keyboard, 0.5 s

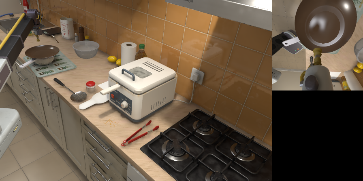R -682 669 1588, 0 100 0, 44 0 90, 40. Camera 875, 3 56 83, 100 -5 0

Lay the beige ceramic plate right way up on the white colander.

esc
